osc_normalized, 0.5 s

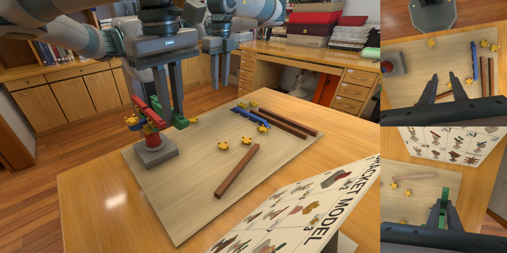R 690 -249 1016, 1 0 -100, 1 -100 0, 17. L 528 42 961, 0 -1 -100, 2 100 -1, 34. Base. Camera 1012 -413 1223, -70 45 -56, 58 81 -7

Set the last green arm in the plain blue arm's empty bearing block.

[-0.700, -0.174, -0.016, -0.006, 0.003, -0.037, 0.85, 0.177, 0.626, -0.393, 0.003, -0.004, 0.012, 0.53, 0.000, 0.000, 0.000]
